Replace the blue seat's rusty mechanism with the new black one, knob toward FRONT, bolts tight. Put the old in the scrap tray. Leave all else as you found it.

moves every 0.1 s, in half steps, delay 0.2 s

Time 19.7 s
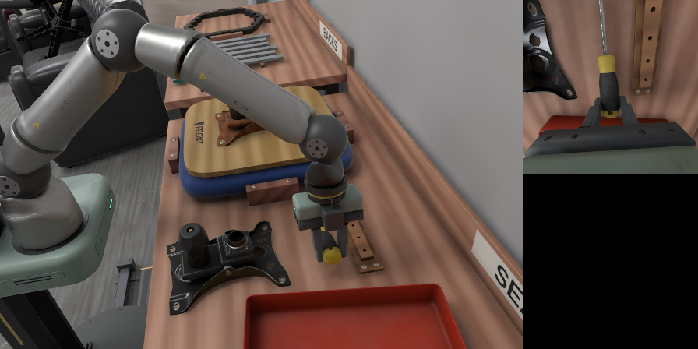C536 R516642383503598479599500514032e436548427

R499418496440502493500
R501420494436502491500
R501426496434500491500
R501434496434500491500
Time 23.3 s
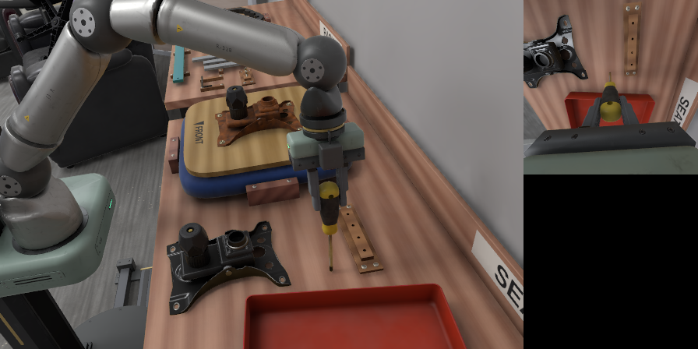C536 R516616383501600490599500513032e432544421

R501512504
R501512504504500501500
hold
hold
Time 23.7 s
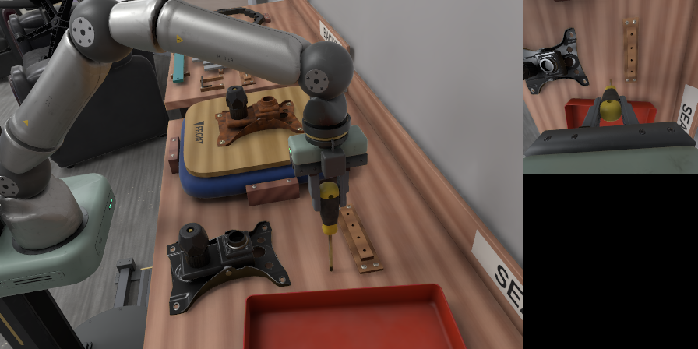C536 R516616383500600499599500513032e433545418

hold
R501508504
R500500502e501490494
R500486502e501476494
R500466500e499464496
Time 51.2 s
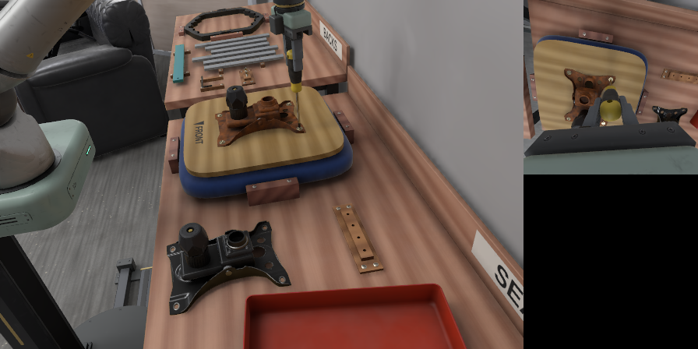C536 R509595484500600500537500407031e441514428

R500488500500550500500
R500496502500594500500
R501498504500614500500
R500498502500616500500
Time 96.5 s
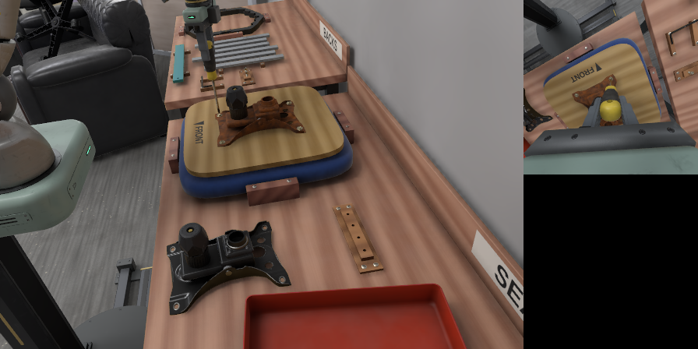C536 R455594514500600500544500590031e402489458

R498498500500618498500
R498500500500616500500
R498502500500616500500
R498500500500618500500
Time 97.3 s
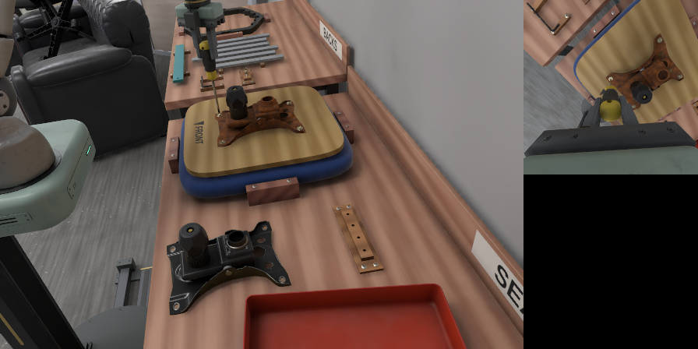C536 R455595514500600500575500434031e393489466

R500510500500452498500
R502504500500406500500
R502504498500386500500
R502504500500382500500
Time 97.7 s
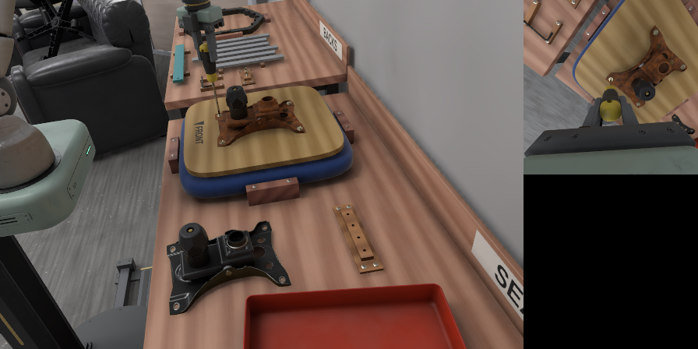C536 R454596514500600500592500461031e394490467

R502504500500380500500
R504504499500380500500
R502504500500380500500
R502504500500380500500
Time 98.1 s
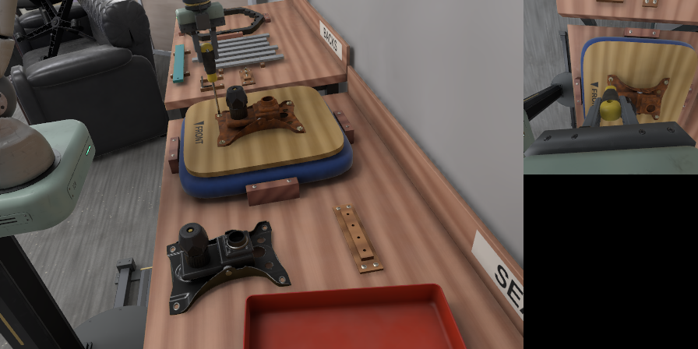C536 R455596514500600500588500548031e398489463

R502504502500382500500
R502504502500382500500
R500504502500380500500
R500504502500380500500
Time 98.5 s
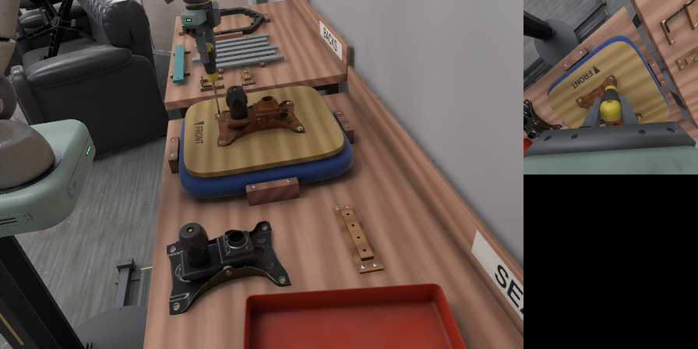C536 R455596514500600500518500598031e402490459

R500504502500380500500
R500504502500380500500
R500504500500380500500
R500504500500382500500
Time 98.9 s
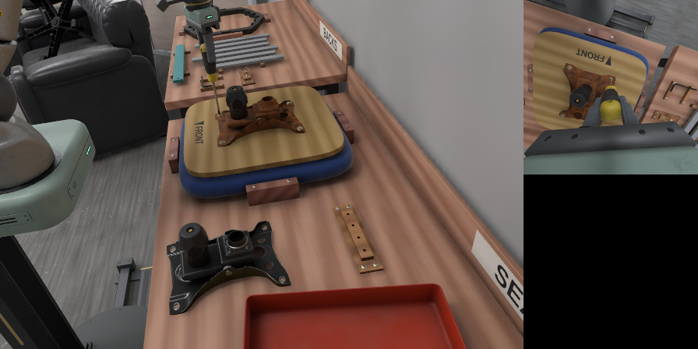C536 R455596515500600500426500567031e407490455

R500504500500380500500
R500504500500380500500
R500504500500380500500
R500504500500380500500
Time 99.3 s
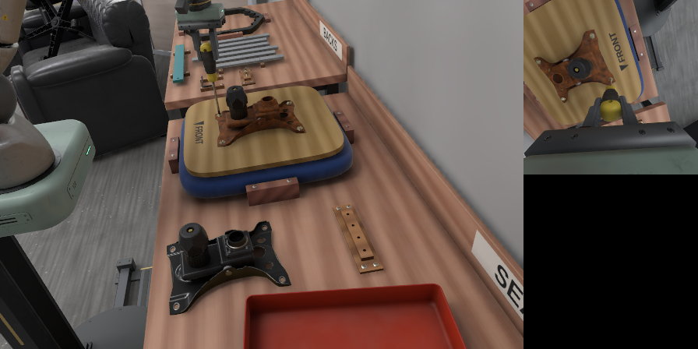C536 R455596515500600500400500495031e411491450

R500504500500380500500
R500504500500380500500
R500504498500382500500
R500504498500382500500e536518468
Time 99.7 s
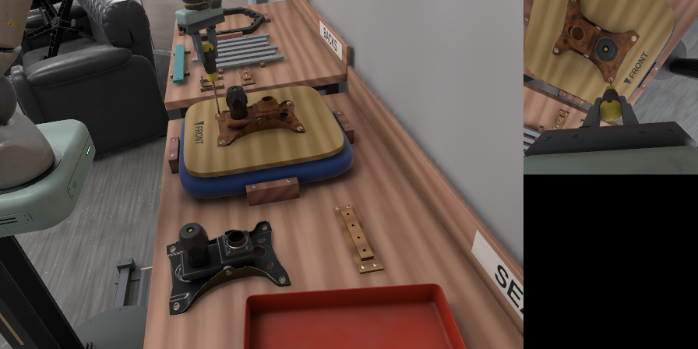C536 R454596515500600500451500413031e417493446

R500504498500380500500
R502504498500380502500
R502504498500380502500e542528468
R502504498500388500500
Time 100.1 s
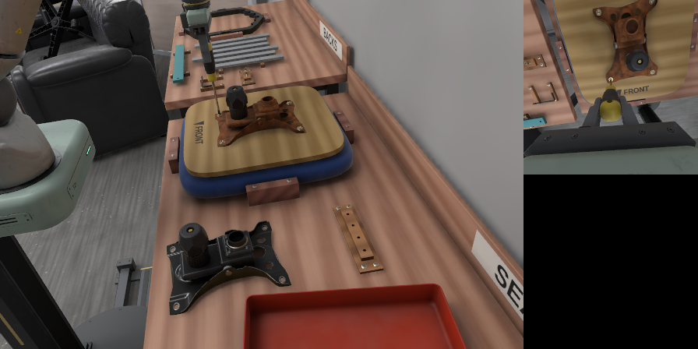C536 R454596515500600500527500404031e424497439

R502504498502430500500
hold
R500504500500496500500
hold
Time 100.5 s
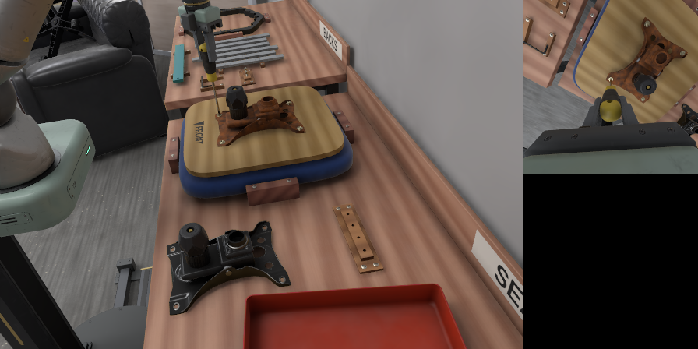C536 R454596514500600500572500431031e429501435

hold
R502496500
R502488500500508500500
R500488500500550500500
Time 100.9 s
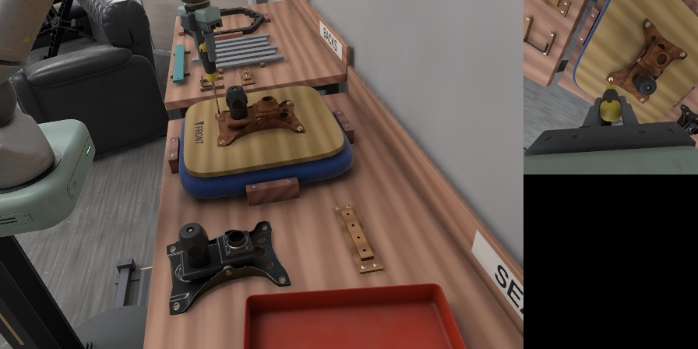C536 R454595514500600500572500431031e429501435

R498494500500594500500
R500498502500612500500
R500498502500616500500
R500498502500616498500
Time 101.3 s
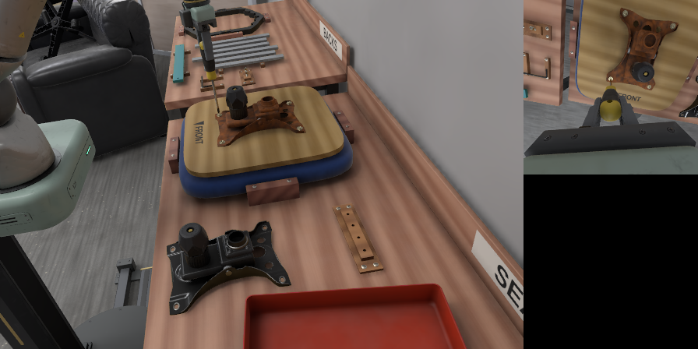C536 R454594514500600500521500402031e423497439

R502498502500618498500
R502500502500618500500
R502500500500618500500
R502500502500616500500
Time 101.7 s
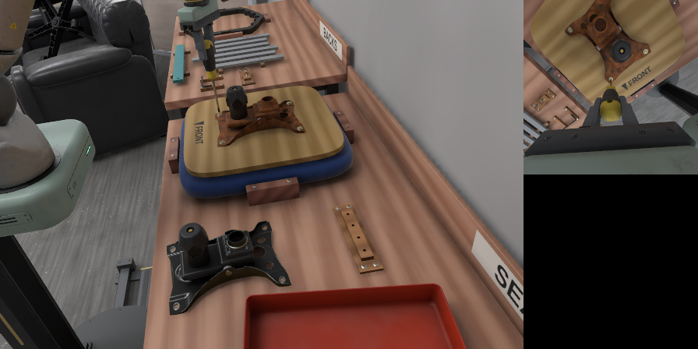C536 R455594515500600500437500423031e417493445

R500500500500616500500
R502498500500618500500
R502498500500618500500
R502500500500616500500
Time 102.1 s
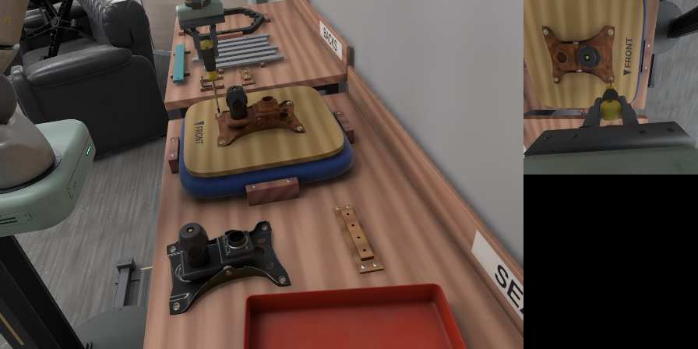C536 R455594515500600500401500512031e411491449

R502500498500616500500
R500500498500618500500
R500500498500618500500e484498514
R500500498500618500500
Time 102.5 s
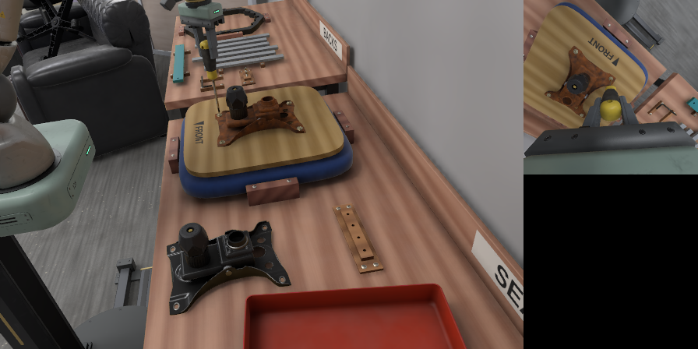C536 R455594515500600500438500579031e406490454

R500498498500616500500
R500498500500616500500
R500500498500618500500
R498500498500618500500
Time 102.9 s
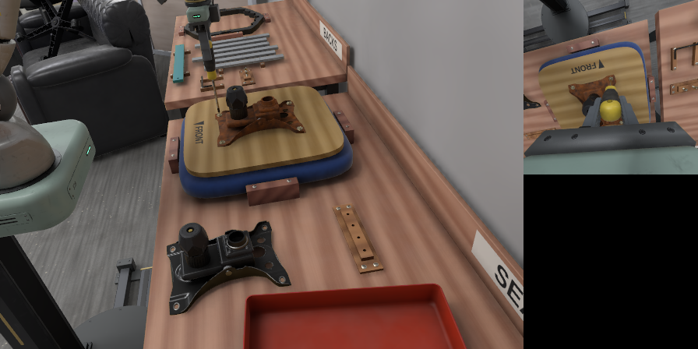C536 R455594514500600500534500594031e402489457

R498500498500618500500
R498500500500618500500
R498500500500616500500
R498500500500616500500
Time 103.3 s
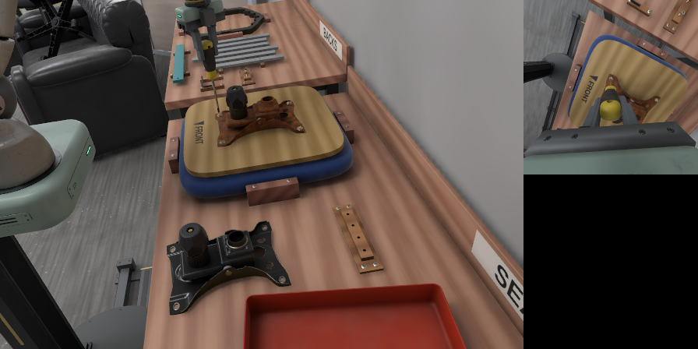C536 R455594514500600500591500542031e398489461

R498500500500618500500
R498500500500618500500
R498500500500608500500
R500508500498568500500e485506522
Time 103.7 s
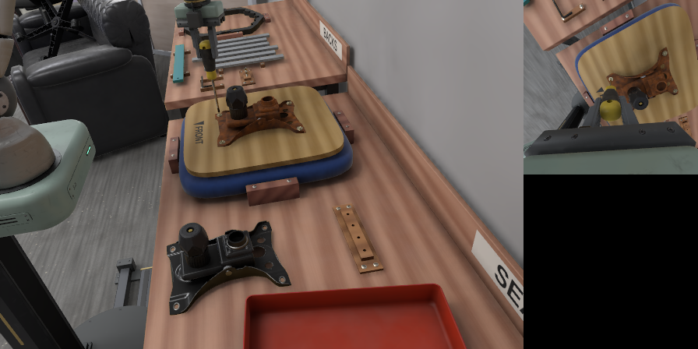C536 R454594514500600501590500456031e394489465

R500514500498516500500e493508519
R500510500500454500500
R502504498500406500500
R502504498500384500500
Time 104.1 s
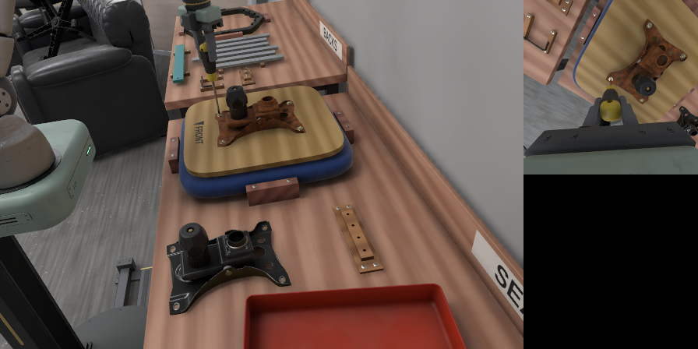C536 R454596514500600500582500443031e392490468

R502504500500382500500
R502504500500382500500
R502504500500382500500
R502502500500382500500
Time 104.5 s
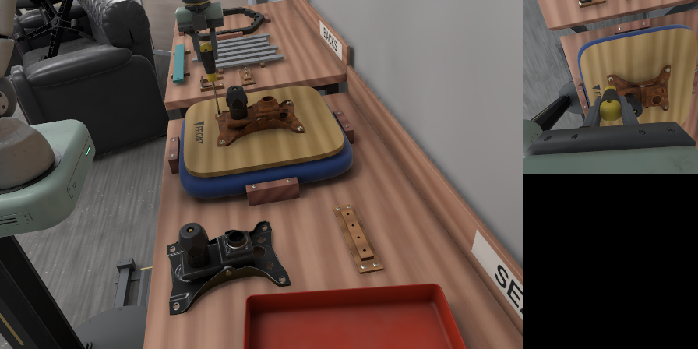C536 R455596514500600500593500538031e397489464

R502504500500382500500
R502504502500382500500
R502504502500380500500
R502504502500380500500
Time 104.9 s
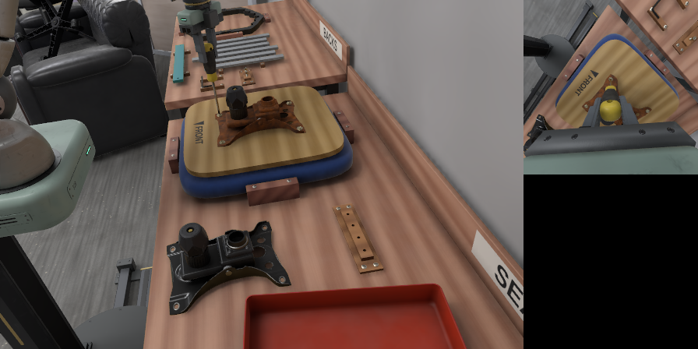C536 R455596514500600500528500596031e401489460

R500504502500380500500
R500504502500382500500
R500504502500382500500
R500504502500382500500
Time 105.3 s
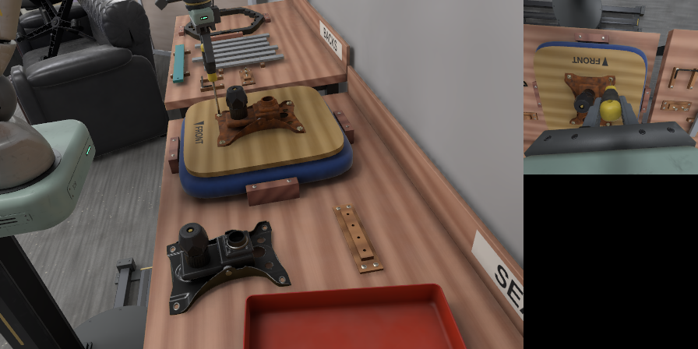C536 R455596515500600500452500588031e405490456

R500504500500382500500
R500504500500382500500
R500504500500382500500
R500504500500382500500
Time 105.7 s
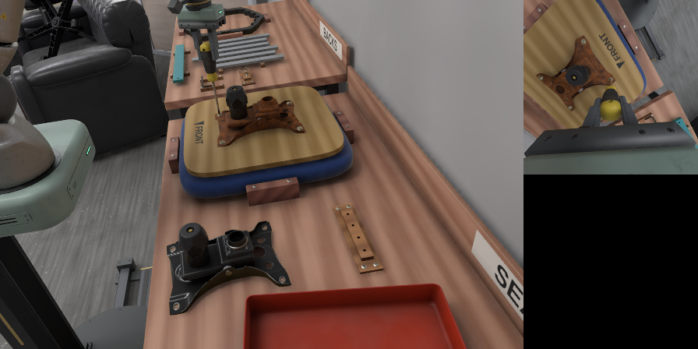C536 R455595515500600500400500506031e410491451

R500504500500380500500
R498504500500380500500
R500504500500382500500
R500504498500382500500
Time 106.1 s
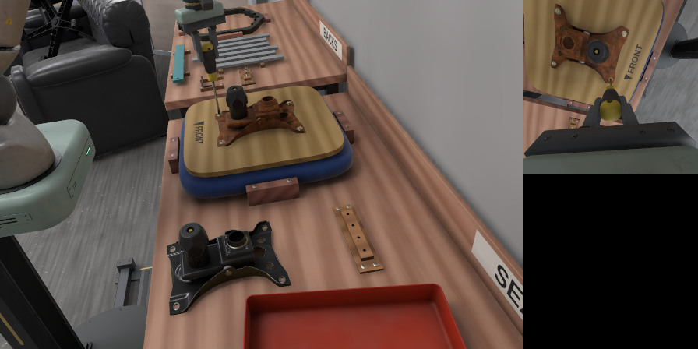C536 R454595515500600500426500433031e415493447

R500504498500382500500
R500504498500382500500
R502504498500382500500
R502504498500382502500e547530463
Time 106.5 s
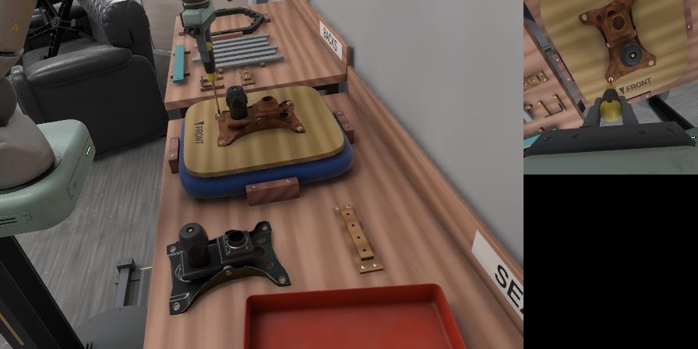C536 R454595515500600500516500401031e421495442

R502504498500390500500
R502504498500430500500
hold
R502504500500496500500
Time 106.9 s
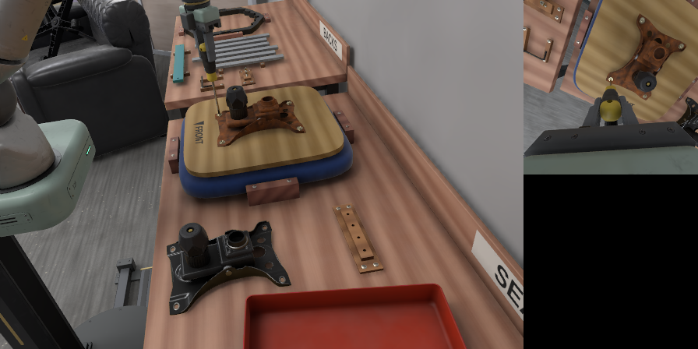C536 R454595514500600500572500431031e428500436

hold
R502502500
R500496500
R500488500500508500500
R500488500500550500500
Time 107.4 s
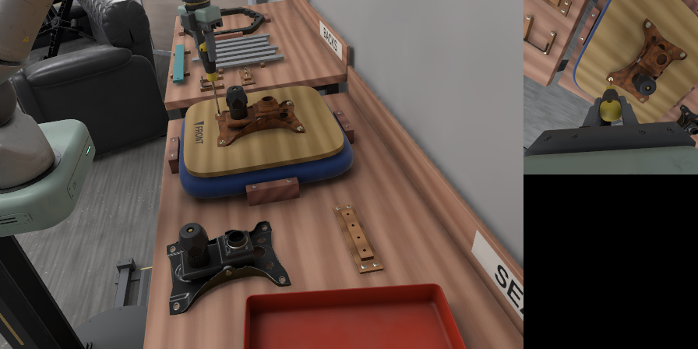C536 R454595514500600500573500431031e428501436

R500496500500596500500
R500498502502614500500
R500498502500616500500
R500498502500618500500
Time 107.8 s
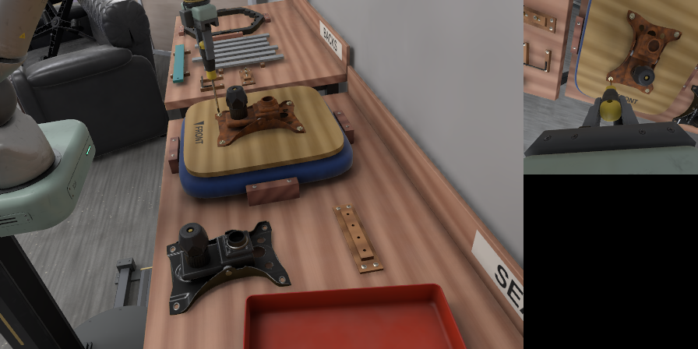C536 R454594514500600500532500405031e423496439

R500500502500616498500
R502500502500616500500
R502500502500618500500
R502498500500618500500
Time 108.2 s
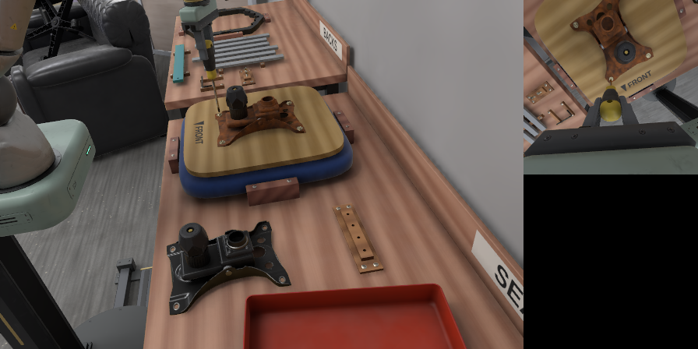C536 R454594515500600500446500416031e416493444

R500498500500616500500
R502500500500618500500
R502500500500618500500
R502498500500616500500
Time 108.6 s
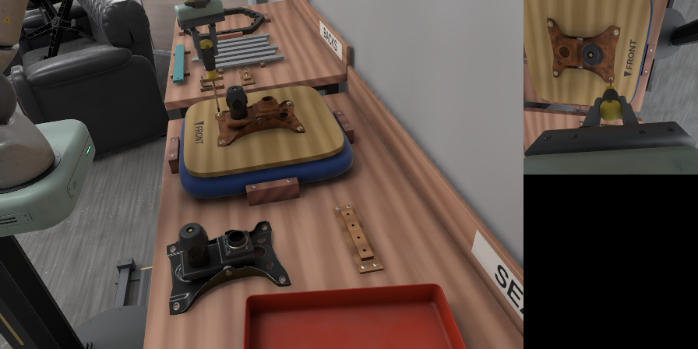C536 R455594515500600500401500490031e411491450

R502498498500616500500
R502500498500618500500
R500500498500618500500
R500500498500618500500
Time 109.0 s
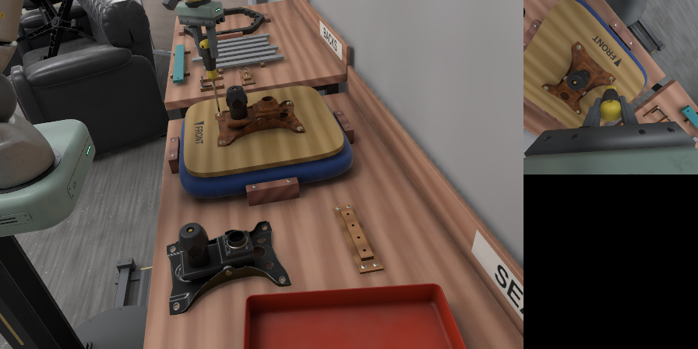C536 R455594515500600500430500571031e406489454

R500500498500616500500
R500500498500616500500
R500500498500618500500
R498500498500618500500
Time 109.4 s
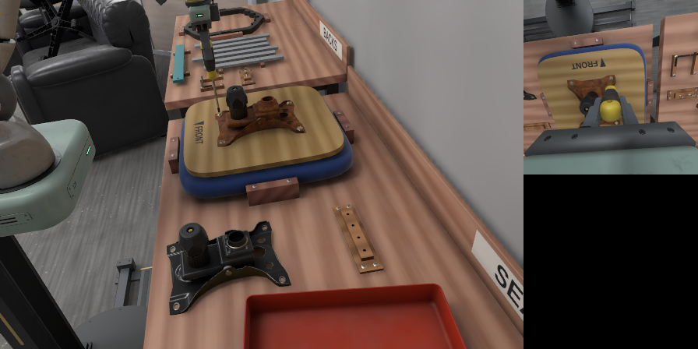C536 R455594514500600500512500599031e402489458

R498500498500618500500
R498498500500616498500e486500512
R498500500500616498500
R498500500500616500500
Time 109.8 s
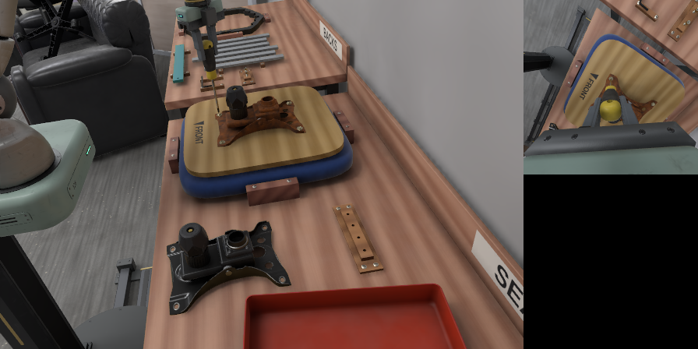C536 R455594514500600500585500552031e398489461

R498500500500618500500
R500500500500618500500
R498500500500608500500
R498508500500568498500
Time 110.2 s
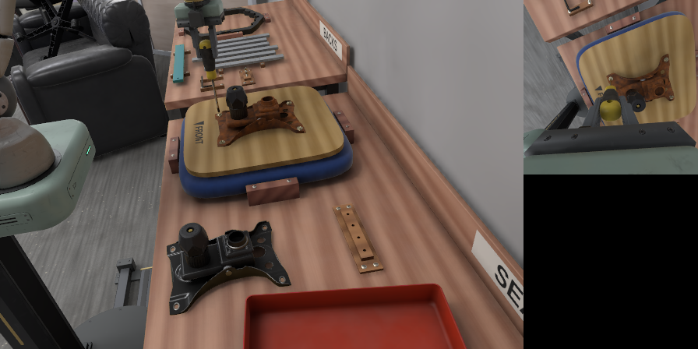C536 R455594514500600500594500466031e394489465

R500514500500516498500e492506515
R502510500500454500500e501504506
R502504498500406500500e513500492
R502504498500386500500
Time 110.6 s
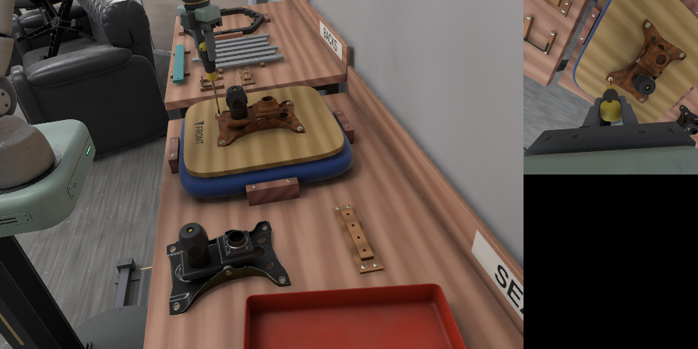C536 R454595514500600500582500443031e392490468

R502504500500380500500
R502504500498380500500
R502504500500380500500
R502504500500380500500
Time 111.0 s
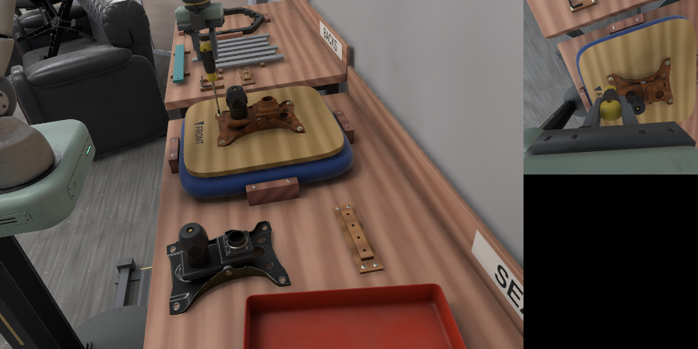C536 R455595514500600500599500516031e396489464

R502504500500380500500
R502504502500380500500
R502504502500380500500
R502504502500380500500
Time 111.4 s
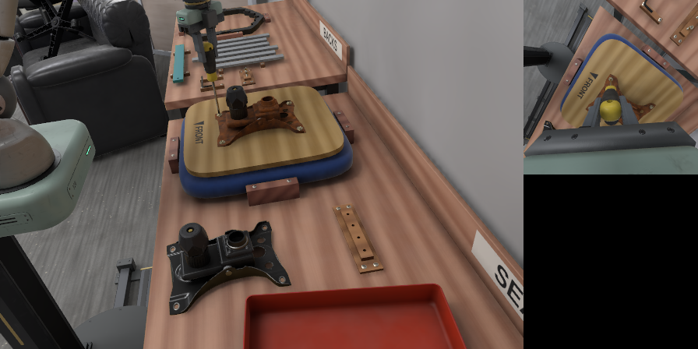C536 R455595514500600500549500587031e401489460

R502504502500380500500
R500504502500382500500
R500504502500382500500
R500504502500380500500
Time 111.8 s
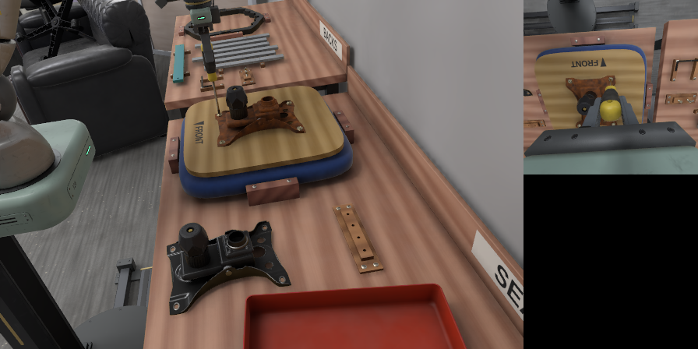C536 R455595515500600500453500588031e405490456

R500504502500380500500
R498504500500380500500
R498504500500380500500
R500504500500380500500
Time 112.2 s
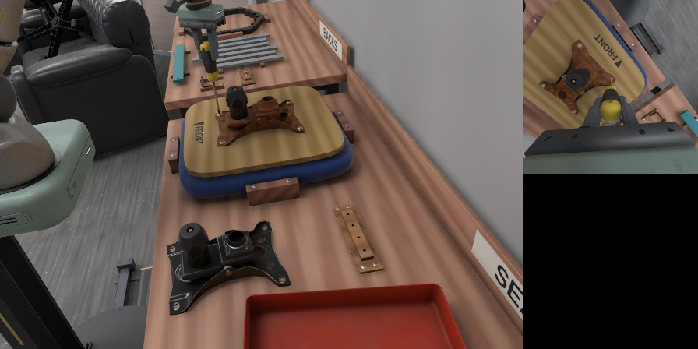C536 R455595515500600500402500518031e410491452

R500504500500380500500
R500504498500380500500
R500504498500380500500
R500504498500380500500
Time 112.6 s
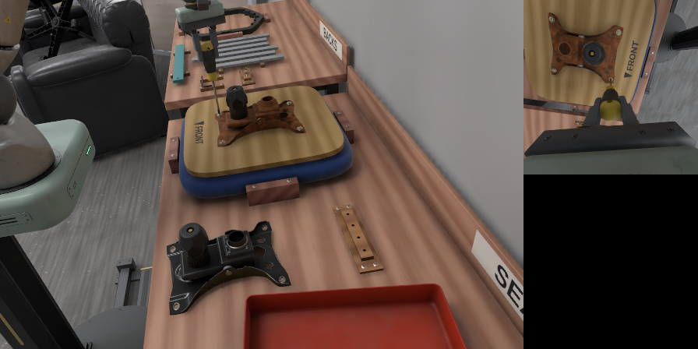C536 R454595515500600500425500434031e415492447

R500504498500380500500
R500504498500382500500
R500504498500382500500
R502504498500380500500e545530463
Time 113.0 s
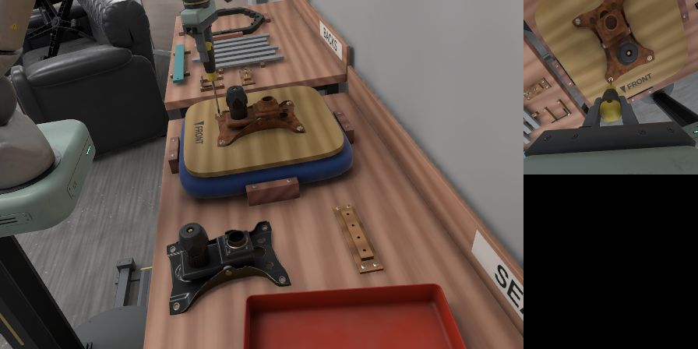C536 R454595515500600500494500400031e421495442

R502504498500388500500
R504504497500430502500
R502504500500474500500
R500504500500494500500
